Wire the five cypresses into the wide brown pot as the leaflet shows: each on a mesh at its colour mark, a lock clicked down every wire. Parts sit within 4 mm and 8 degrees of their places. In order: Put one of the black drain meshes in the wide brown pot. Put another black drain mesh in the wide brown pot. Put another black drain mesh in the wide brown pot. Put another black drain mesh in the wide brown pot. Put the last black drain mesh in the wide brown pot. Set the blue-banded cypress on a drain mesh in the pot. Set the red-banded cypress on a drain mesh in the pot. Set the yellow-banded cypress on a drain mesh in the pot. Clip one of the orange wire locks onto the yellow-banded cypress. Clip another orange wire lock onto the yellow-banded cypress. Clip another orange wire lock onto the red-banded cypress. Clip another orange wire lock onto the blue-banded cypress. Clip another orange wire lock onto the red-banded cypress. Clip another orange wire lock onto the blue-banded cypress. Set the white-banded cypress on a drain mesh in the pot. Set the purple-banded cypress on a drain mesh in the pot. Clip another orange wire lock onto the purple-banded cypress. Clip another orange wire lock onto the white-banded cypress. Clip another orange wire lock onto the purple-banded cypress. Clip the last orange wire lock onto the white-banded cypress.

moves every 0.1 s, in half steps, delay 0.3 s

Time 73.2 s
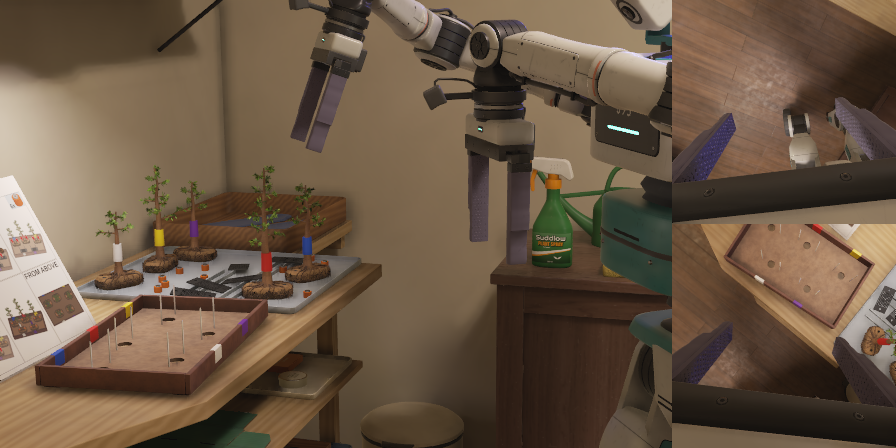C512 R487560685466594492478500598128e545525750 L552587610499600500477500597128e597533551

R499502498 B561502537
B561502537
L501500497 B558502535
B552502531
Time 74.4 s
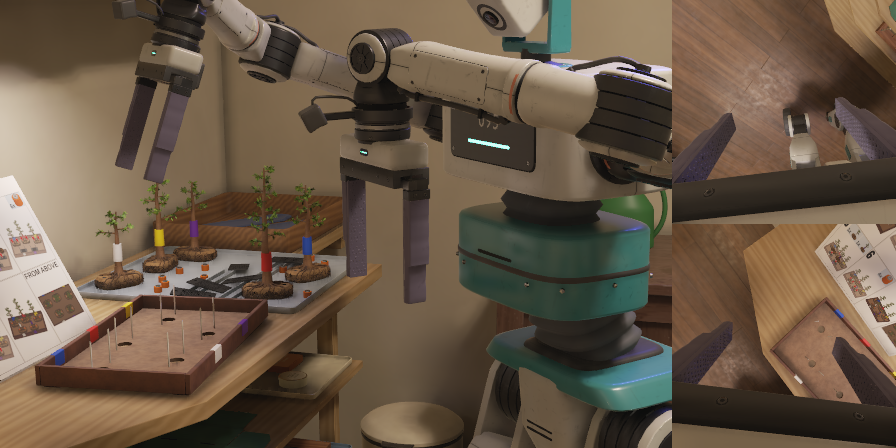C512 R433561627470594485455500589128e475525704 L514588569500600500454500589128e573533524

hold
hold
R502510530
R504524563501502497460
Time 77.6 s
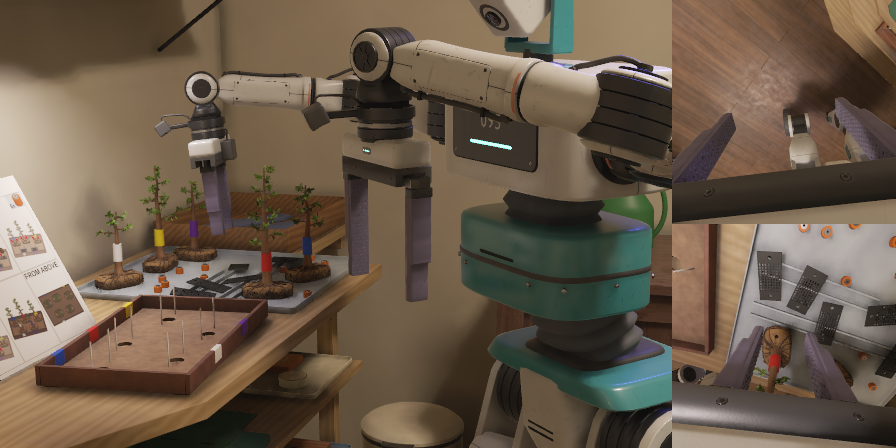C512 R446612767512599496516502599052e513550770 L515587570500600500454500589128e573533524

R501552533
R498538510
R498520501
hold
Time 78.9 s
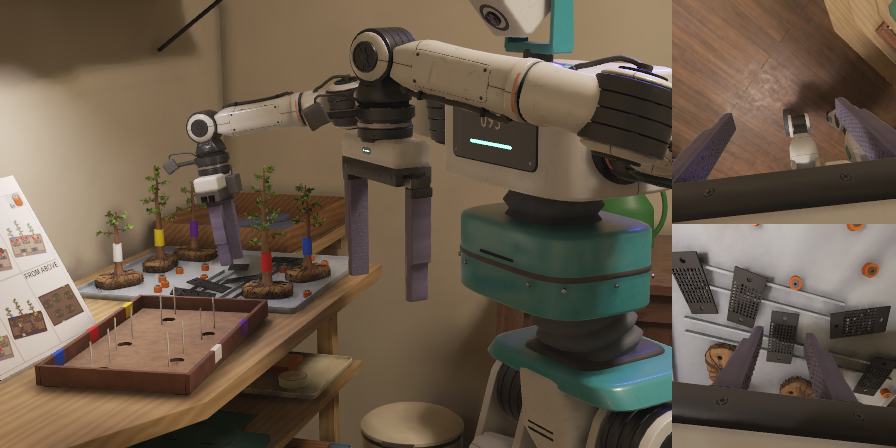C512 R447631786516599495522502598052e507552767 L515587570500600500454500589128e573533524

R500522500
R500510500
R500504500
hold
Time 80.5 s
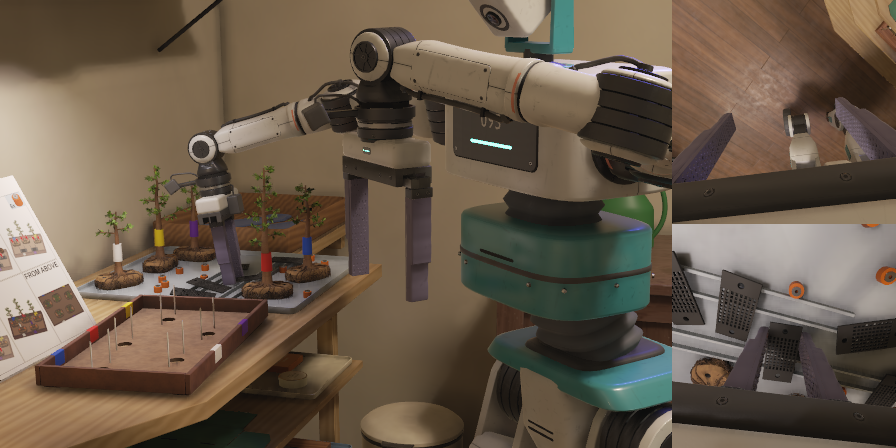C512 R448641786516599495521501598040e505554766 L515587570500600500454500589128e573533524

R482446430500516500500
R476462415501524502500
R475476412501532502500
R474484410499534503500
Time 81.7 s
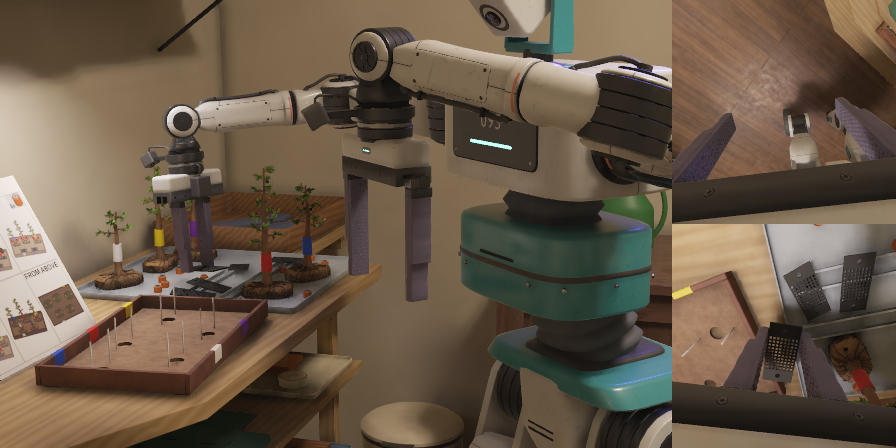C512 R435624742507599492567501574040e503552764 L515587570500600500454500589128e573533524

R473492413501534502500e458496463
R476490414501534502500
R476490414504536503500
R475490412504536500500
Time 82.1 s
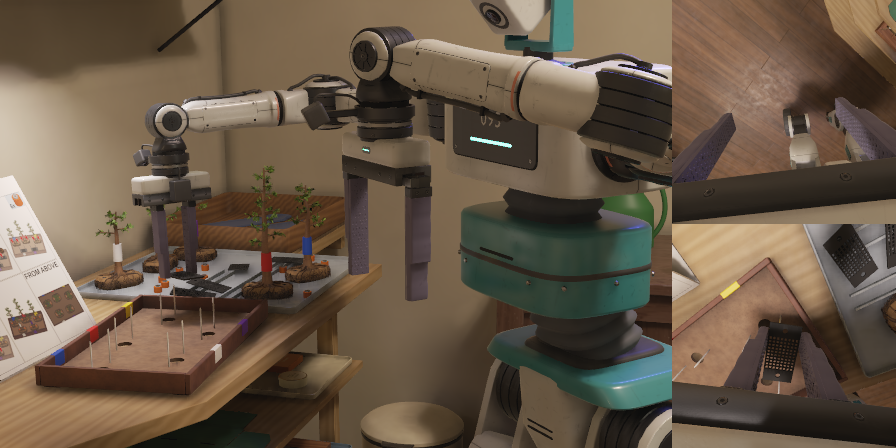C512 R429622722504600493584501554040e495551758 L515587570500600500454500589128e573533524

R475490412503534501500
R474492414504534503500
R474490414503536501500
R475490412503536501500
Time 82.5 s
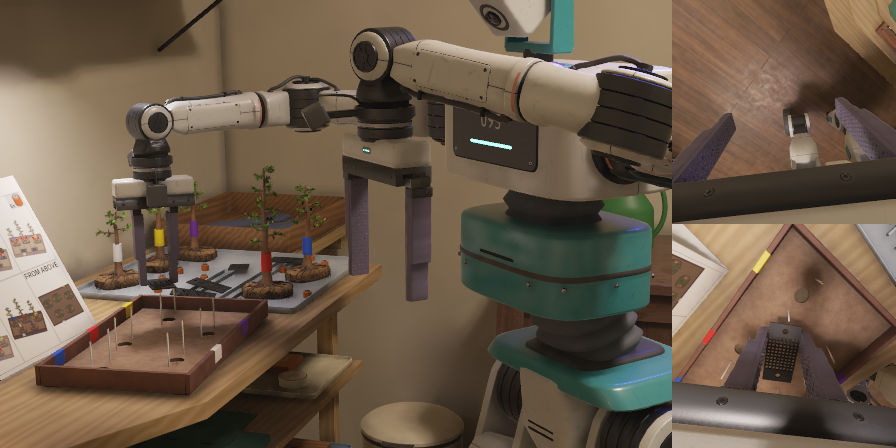C512 R424619702501600495596500530040e486551747 L515587570500600500454500589128e573533524

R475492412503534501500e467490418 Le500500500
R476494409504532500500
R476498409503530501500
R476512414503522501500
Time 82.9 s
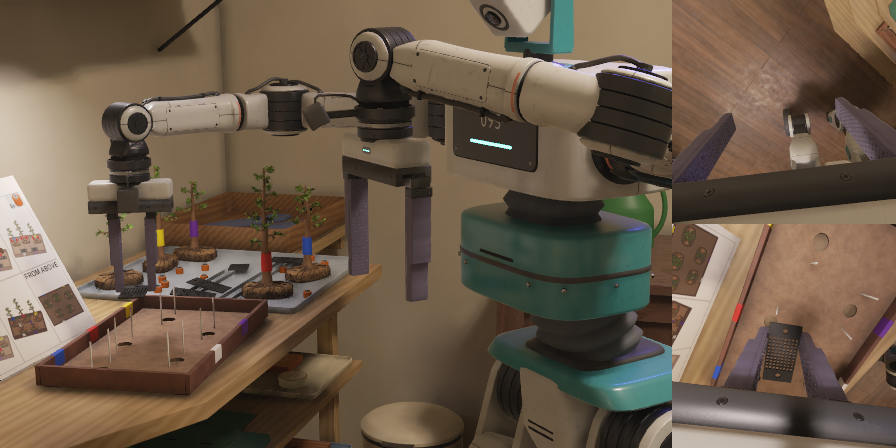C512 R418617683500600497600500503040e477551731 L515587570500600500454500589128e573533524

R478526426501512502500
R486534455
R494534485
R499522498500500500500
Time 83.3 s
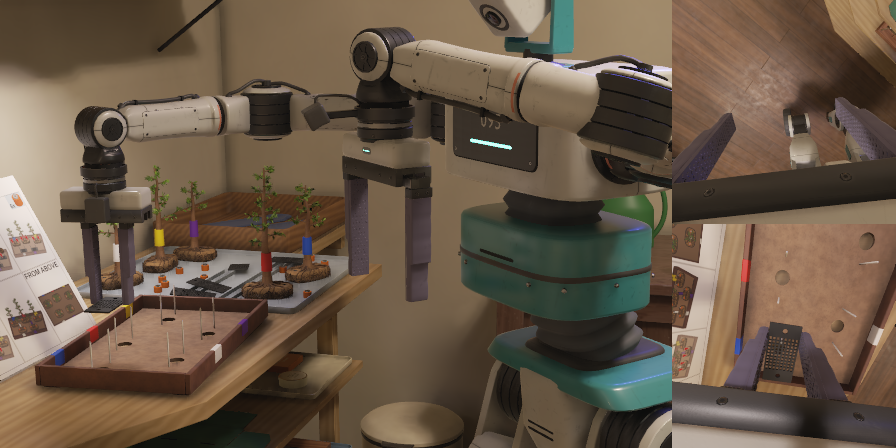C512 R413618663501600500598499481040e471550709 L515587570500600500454500589128e573533524

hold
hold
hold
hold
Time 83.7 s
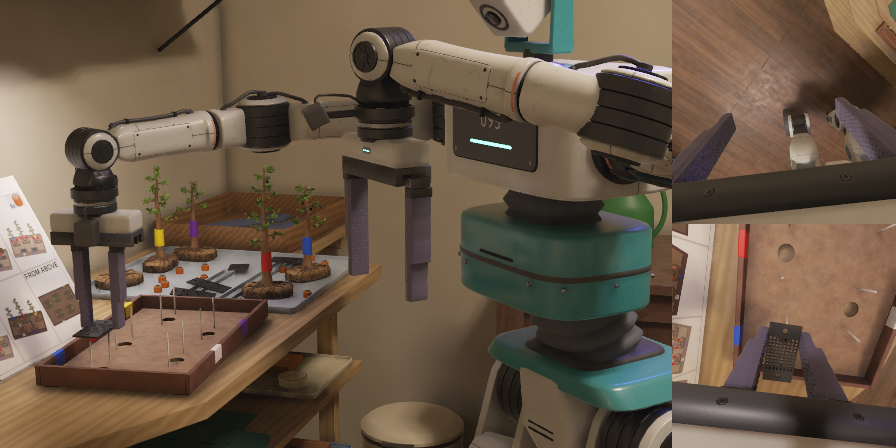C512 R411624657500600500598500479040e471553702 L515587570500600500454500589128e573533524

hold
R503502501
R503506501498498501500
R503514501
R501522502
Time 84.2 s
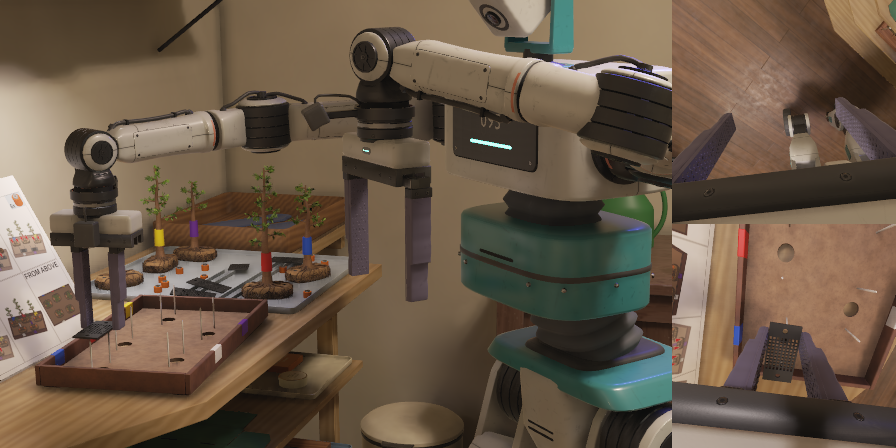C512 R411624657500600501598500479040e471553702 L515587570500600500454500589128e573533524

R500534500
R500544500
R500546500
R500542500
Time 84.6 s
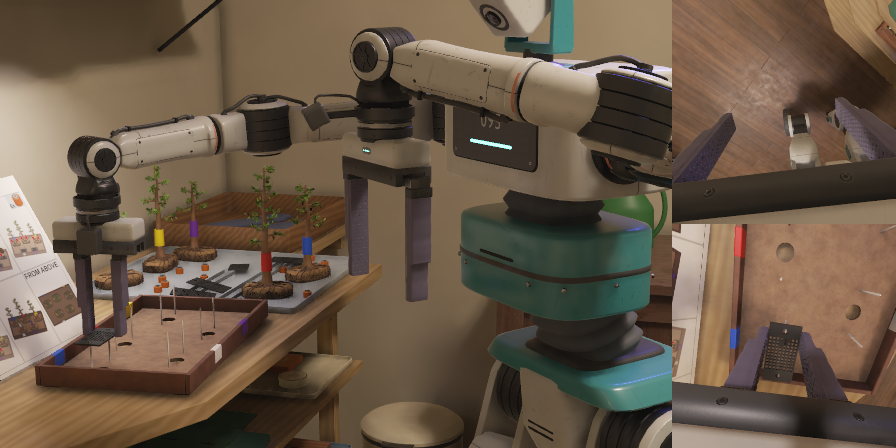C512 R411628657500600500598500480040e471555703 L515587570500600500454500589128e573533524

R499530498
R499518498
hold
hold
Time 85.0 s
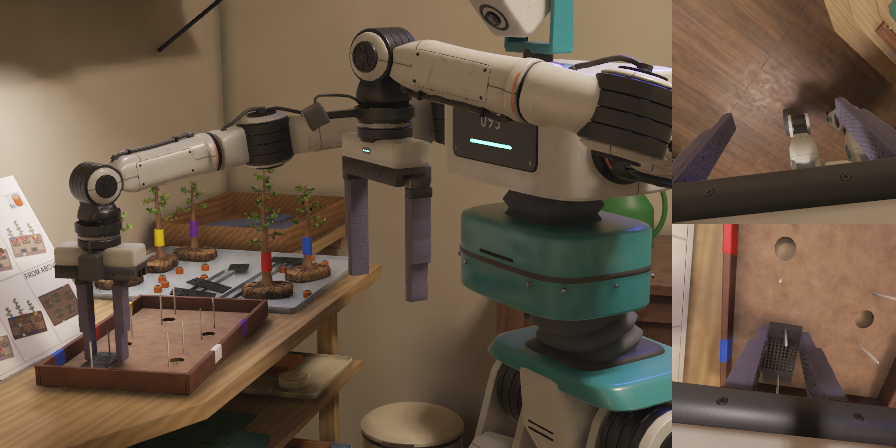C512 R411638657500600500598500480040e472560702 L515587570500600500454500589128e573533524

hold
R500500500500500500510
R500500500500500500507
hold
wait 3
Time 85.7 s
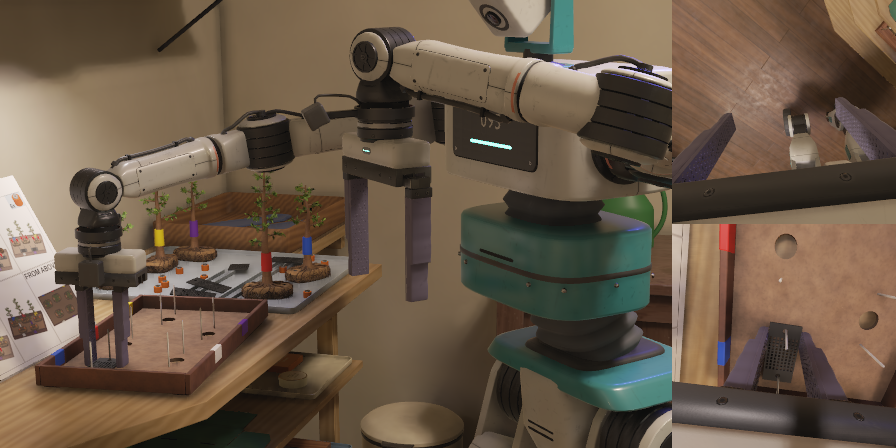C512 R411639657500600500598500480040e472561701 L515587570500600500454500589128e573533524

hold
hold
R500476500e498480505
R502448504500496500505
R504428521499488498500
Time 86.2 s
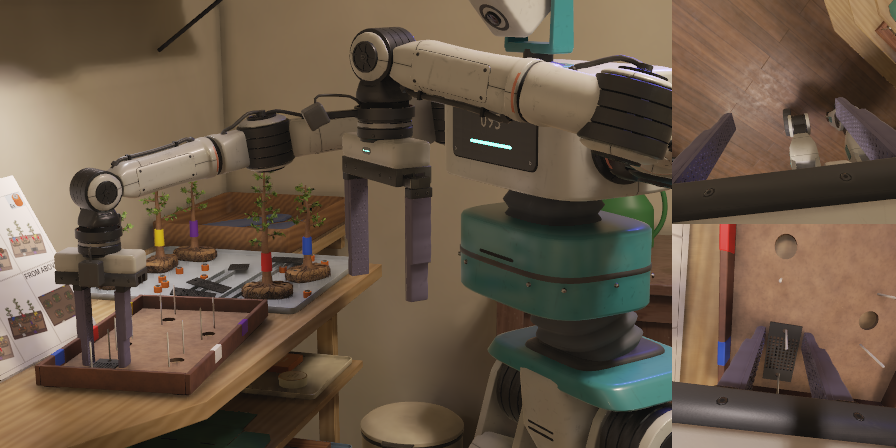C512 R411639657500600500598500480047e472561701 L515587570500600500454500589128e573533524

R509428538497478499500
R511446551497470499500
R511470560499468498500
R512484563499466498500
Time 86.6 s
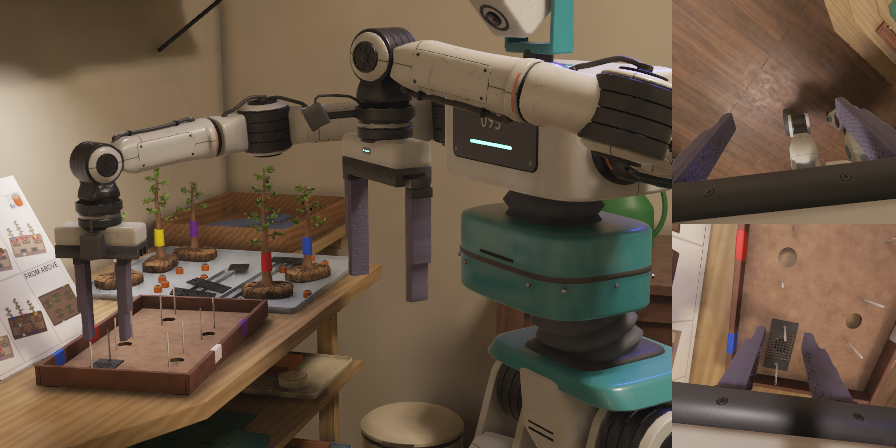C512 R412627660500600499599500486047e471555705 L515587570500600500454500589128e573533524

R513492565498466496500
R512494563498466496500
R512496563499466498500
R513498565499466498500e517492550
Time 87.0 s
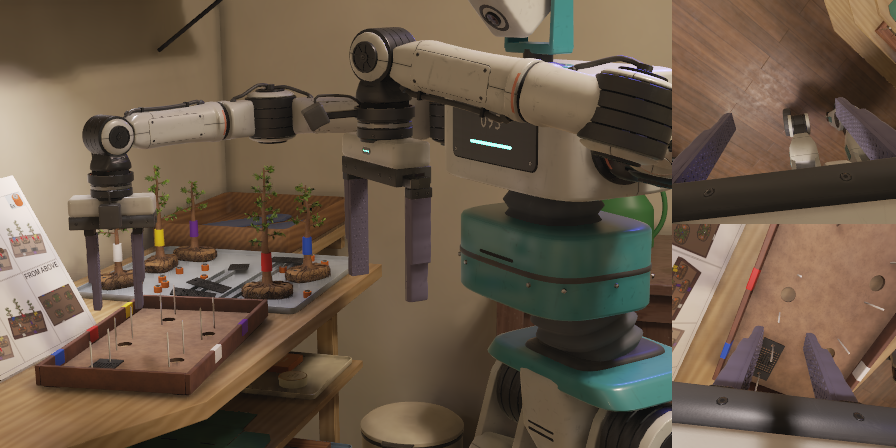C512 R415621674501600498599500512052e473552719 L515587570500600500454500589128e573533524

R512498566499466498500
R512496566499466498500
R513496565499466498500
R513498565500466496500
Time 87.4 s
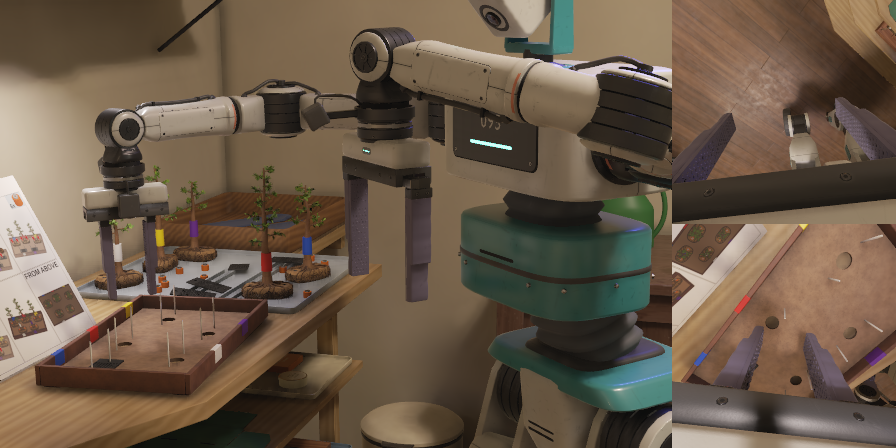C512 R417620688503600497593499537052e477551731 L515587570500600500454500589128e573533524

R512498566500466496500
R512496566499466498500
R513496565499466498500
R513496565501466497500
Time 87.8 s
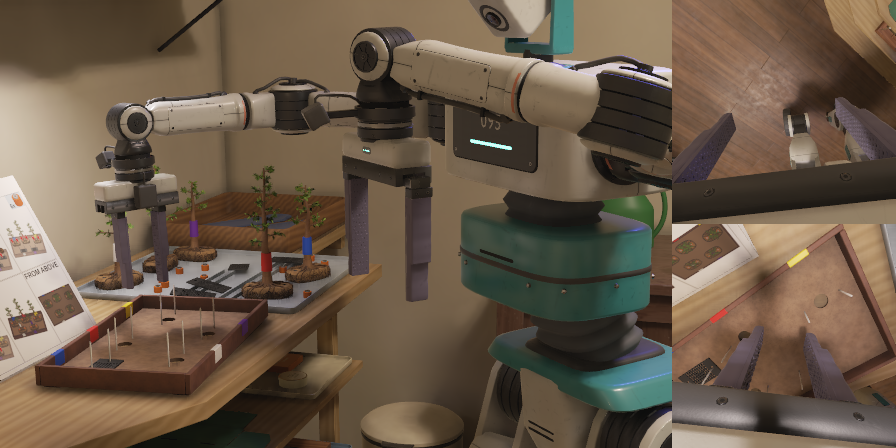C512 R420619703505600497580497561052e481551740 L515587570500600500454500589128e573533524

R512498566501466497500
R512498566501466497500
R513498565501466497500
R513498565499466498500
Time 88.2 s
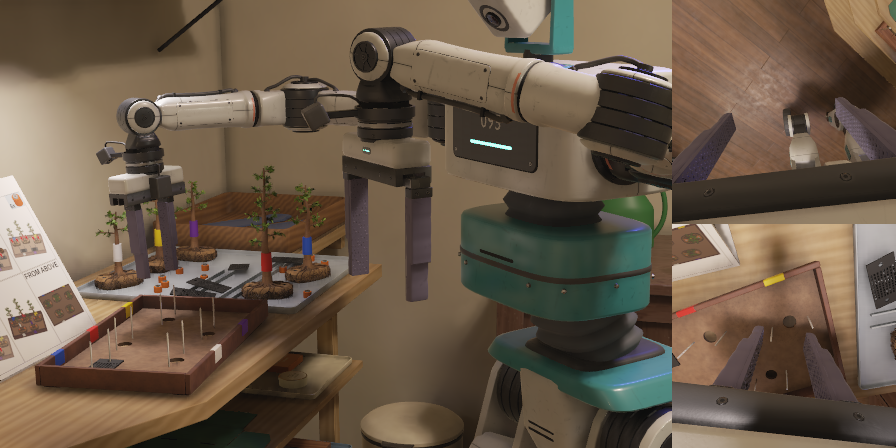C512 R423618717507600499561497579052e486551748 L515587570500600500454500589128e573533524

R512498566499466498500
R512498566502466499500
R512498566502466499500
R513500568501466497500
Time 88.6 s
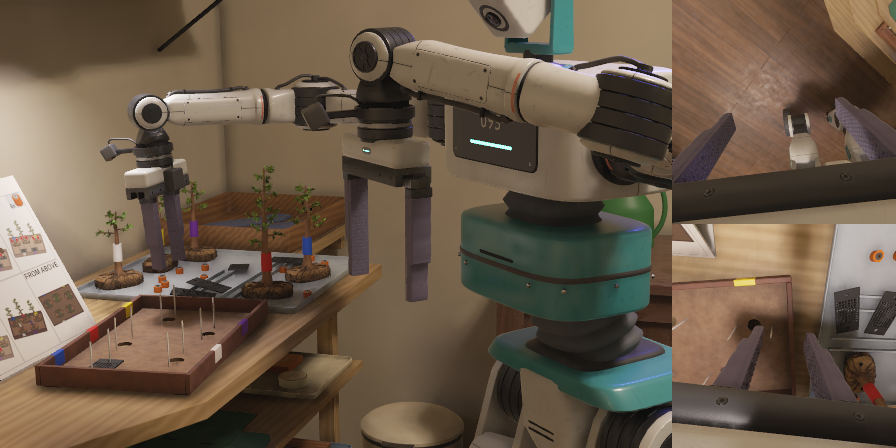C512 R426618732509600500538497592052e491551753 L515587570500600500454500589128e573533524

R513506570501466497500
R513524570502474499500
R510542562502484499500
R506544537502492499500
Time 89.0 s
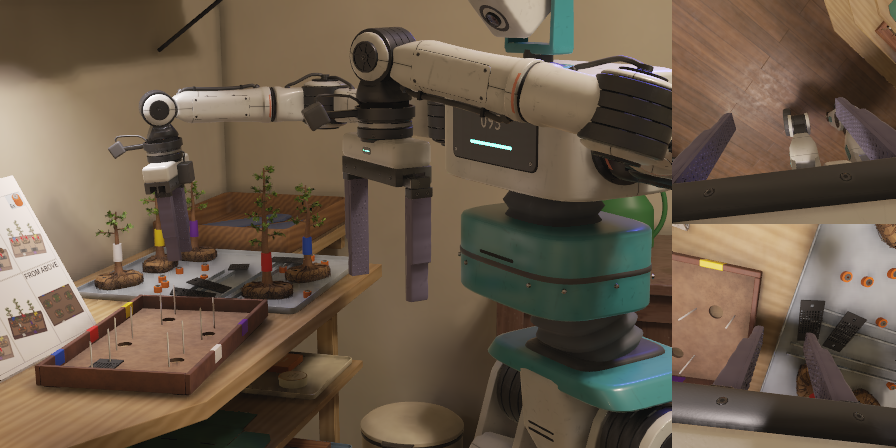C512 R428618747510599503512496599052e495551758 L515587570500600500454500589128e573533524

R502538512
R501522502
hold
hold
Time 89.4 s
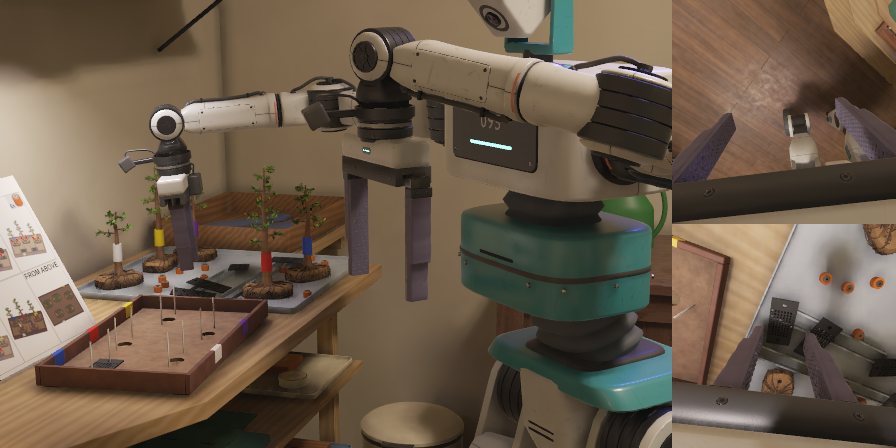C512 R430626758510599505501495600052e498552760 L515587570500600500454500589128e573533524

hold
R499506498500500500495
R501516497500502500500
R501530497498504501500e496498500
R503538496498504501500
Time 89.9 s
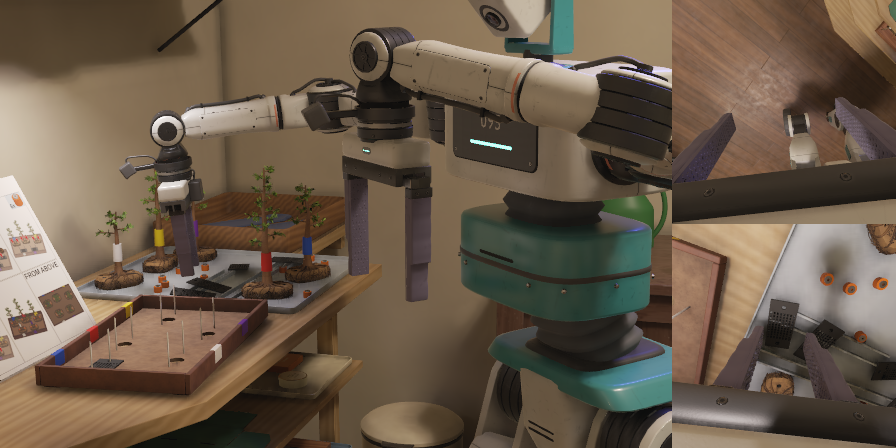C512 R430628758510599505501495600052e498553760 L515587570500600500454500589128e573533524

R501538497
R500534500
R500522500
R500510500
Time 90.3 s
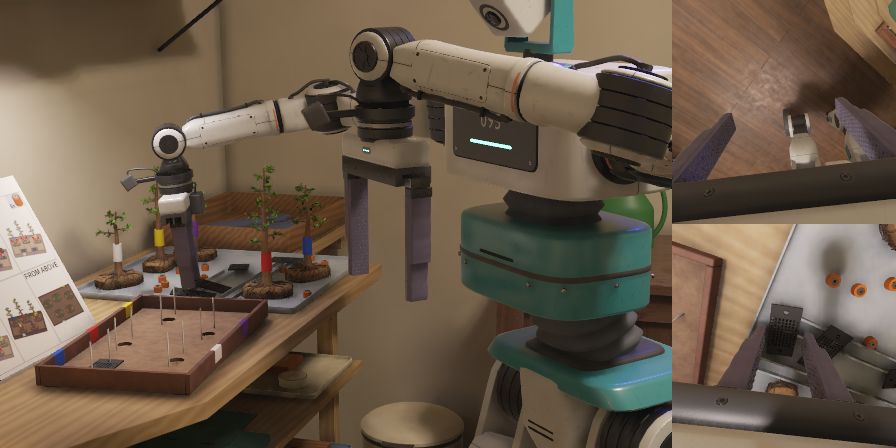C512 R431635757510599504504495600047e498553760 L515587570500600500454500589128e573533524

R500504500
hold
hold
R500498500500502500488
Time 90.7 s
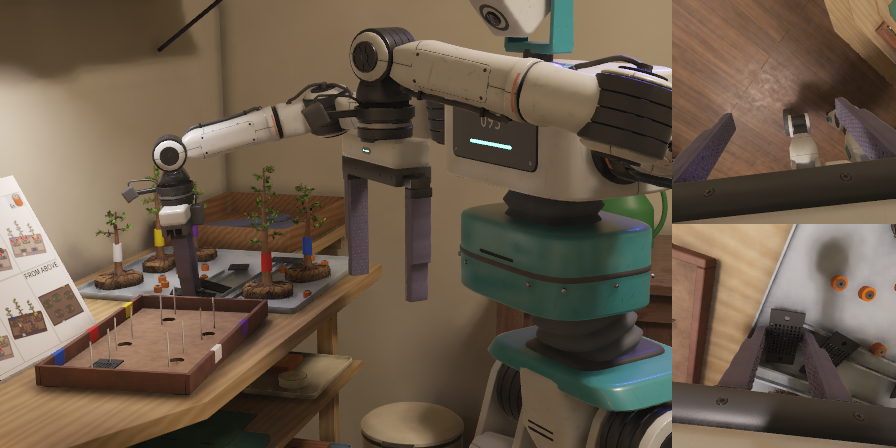C512 R431639757510599504504495600047e497554759 L515587570500600500454500589128e573533524

hold
R500500500500500500500
hold
hold
hold
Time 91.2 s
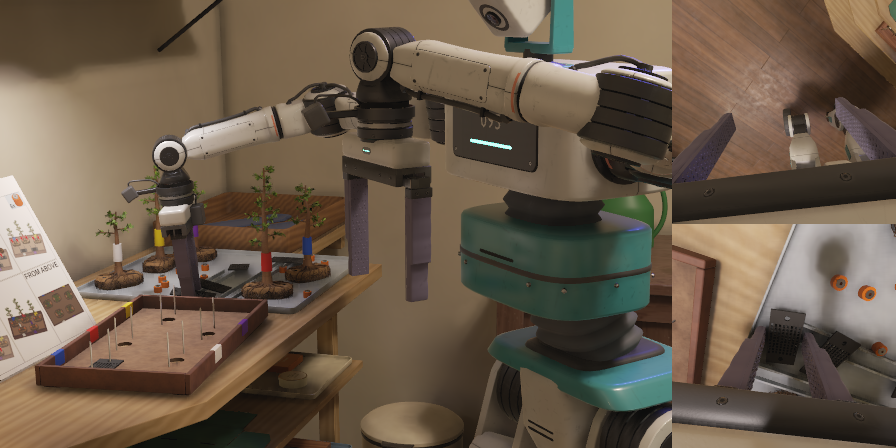C512 R431639757510599504505495600047e497554759 L515587570500600500454500589128e573533524

R500500500500500500495
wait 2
R503474496
R507450487500498500500
R521442462499488498500
R536448439500478496500
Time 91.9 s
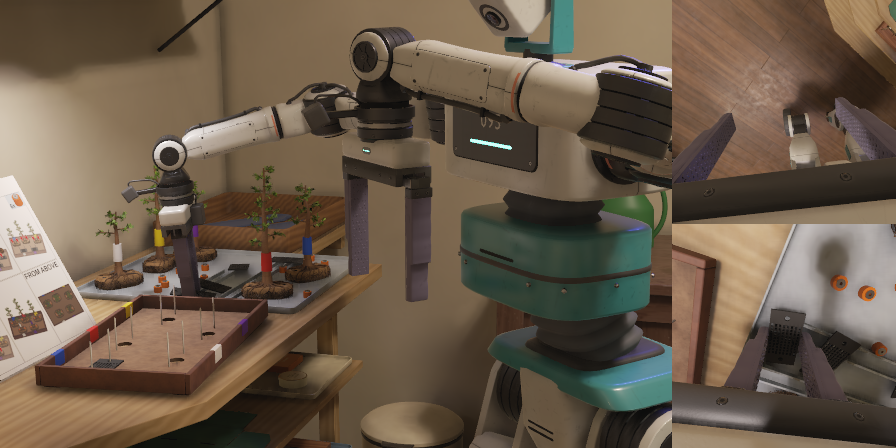C512 R431638757510599504504495600039e497554759 L515587570500600500454500589128e573533524

R541464427500470496500
R541480427499468494500
R538488426499466494500
R534490426497464495500
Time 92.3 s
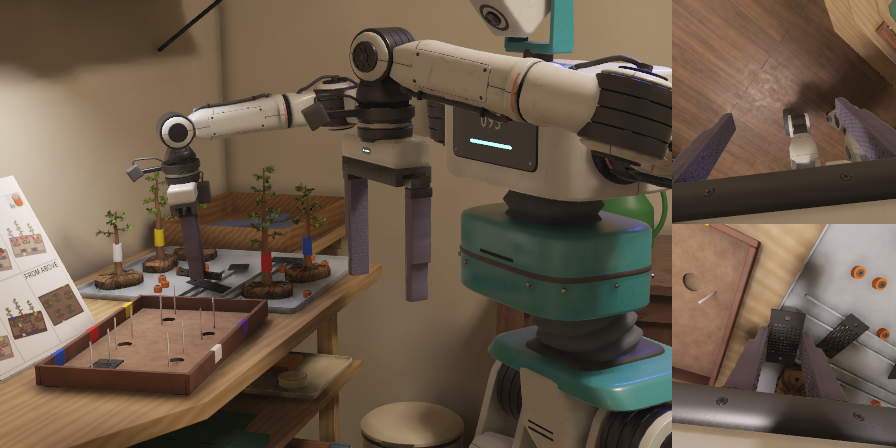C512 R436626747510599506492495600039e501552763 L515587570500600500454500589128e573533524

R533490424499464494500
R529490422499466494500
R524492420500466496500
R519492420500464496500e466496473
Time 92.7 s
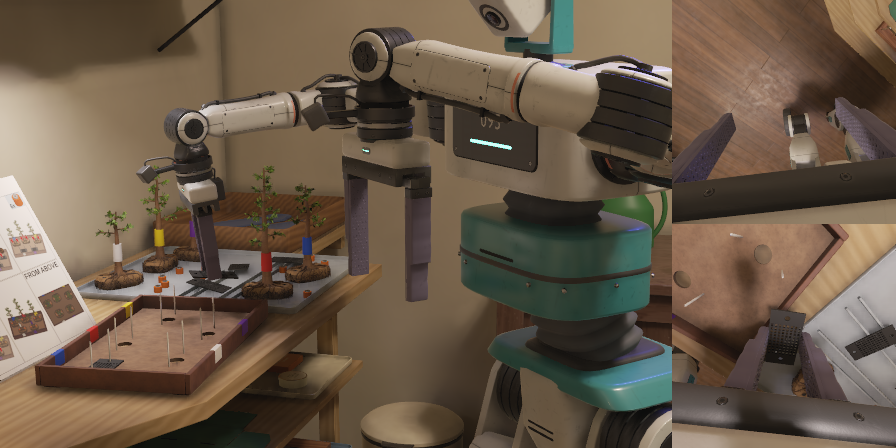C512 R445623731512599508466496594039e502552763 L515587570500600500454500589128e573533524

R515490420502464495500e460492467
R510488418500466496500
R505490419500466496500
R501490419502464495500
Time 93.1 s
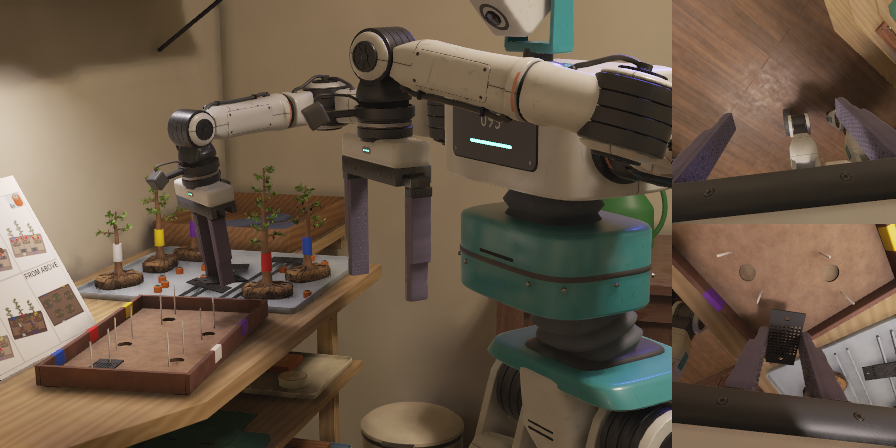C512 R450621713512598513441497581039e496552758 L515587570500600500454500589128e573533524

R494488420503464496500
R487488419501466497500
R481490420501466497500
R476490423501466497500
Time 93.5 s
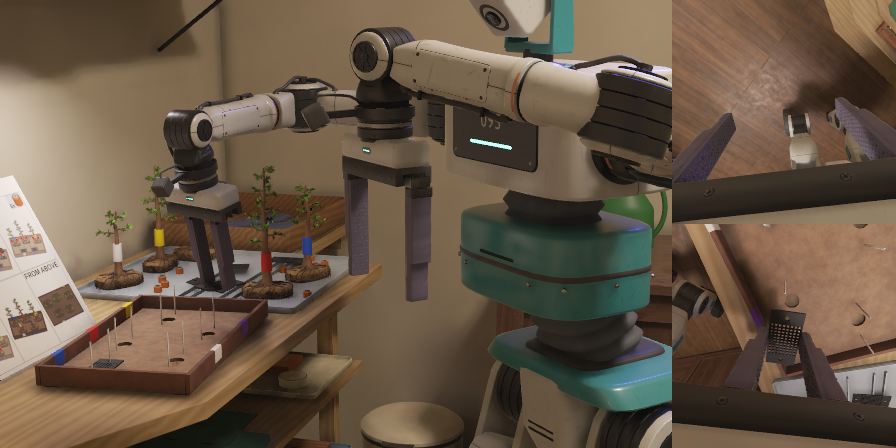C512 R451619695512598517421499562039e486551747 L515587570500600500454500589128e573533524

R469492423502464499500e467488418 Le500500500
R463496424502466499500
R459508425502474499500
R460524431503482501500
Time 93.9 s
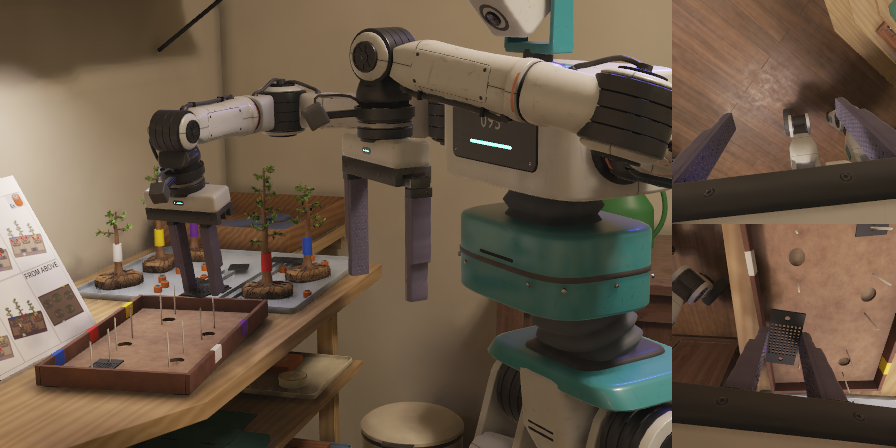C512 R446617677509597521408500539039e477551731 L515587570500600500454500589128e573533524

R473534457
R490536485
R498524501498500501500
hold
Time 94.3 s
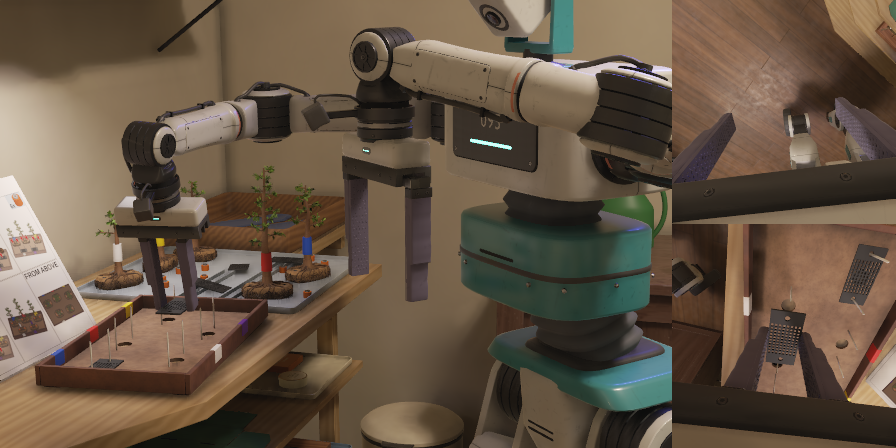C512 R438620661506597525402501522039e472550711 L515587570500600500454500589128e573533524

hold
R500500500
hold
R500504500
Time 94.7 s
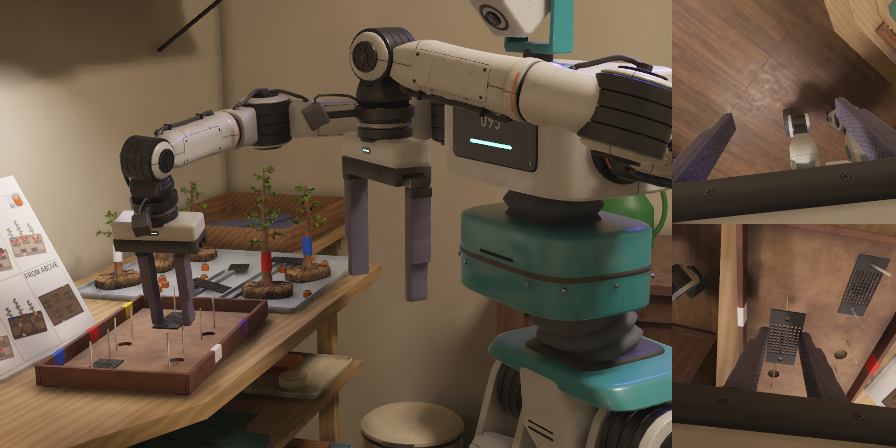C512 R437624661505597525402500521039e471553709 L515587570500600500454500589128e573533524

R500508500
R500516500
R500524500
R499534498
R499542498
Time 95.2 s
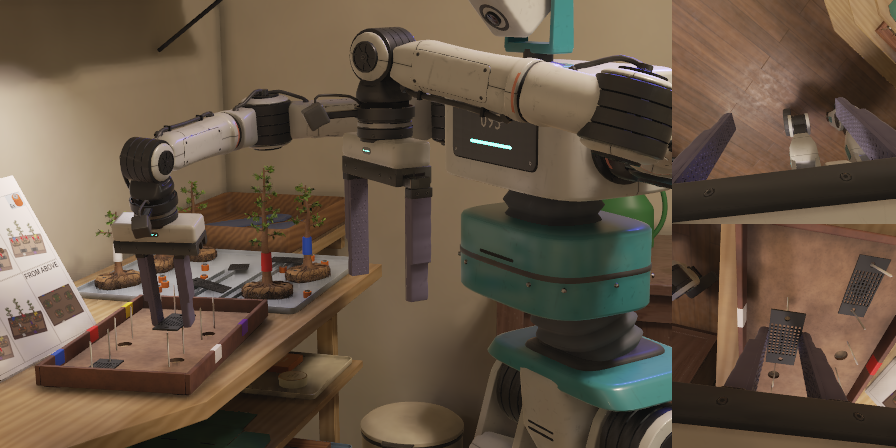C512 R437625661506597525402500522039e471553709 L515587570500600500454500589128e573533524

R500544500
R500540500
R500526500501500502500
R500514500
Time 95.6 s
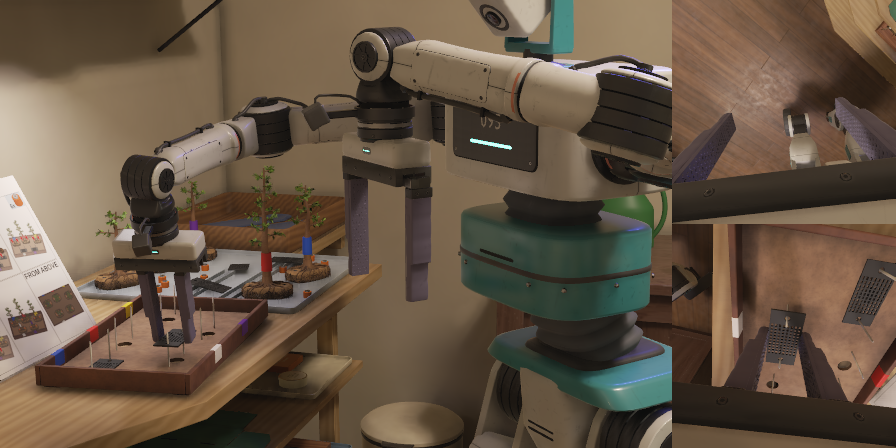C512 R437632661506597525402500521039e471557708 L515587570500600500454500589128e573533524

R500506500
hold
hold
R500500500500500500510
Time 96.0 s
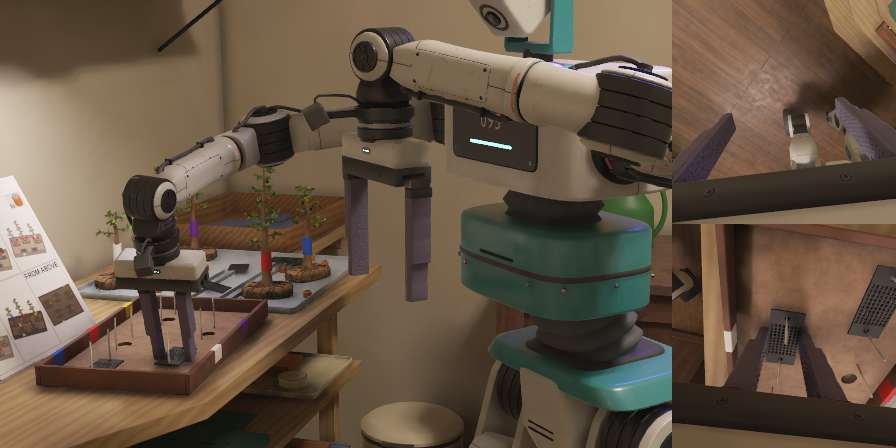C512 R437638661505597525402499521039e472560707 L515587570500600500454500589128e573533524

R500500500500500500508
hold
hold
hold
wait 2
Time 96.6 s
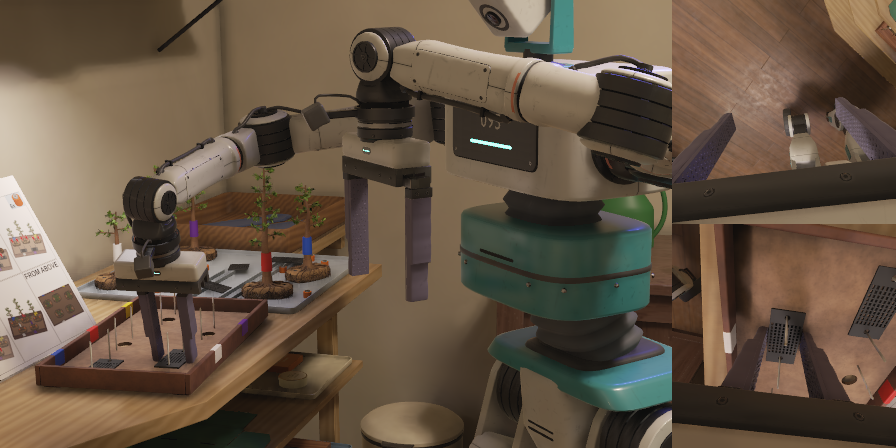C512 R437638661505597525402499521047e472560707 L515587570500600500454500589128e573533524

hold
R501474502e498480505
R499446507500498500505
R499428528500490500500
R497426551499482498500
R494444575497474499500
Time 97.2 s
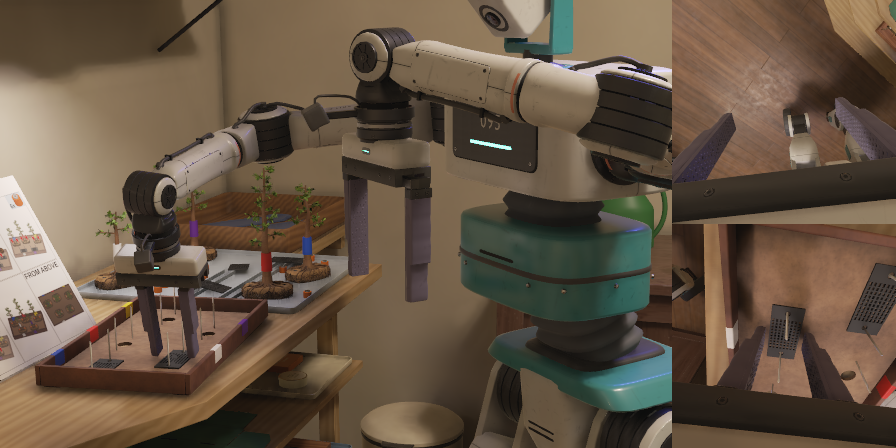C512 R437634661505597525402499521047e472558708 L515587570500600500454500589128e573533524

R494470593498468501500
R493486600498466501500
R493492600499464498500e538486586
R493494600499464498500
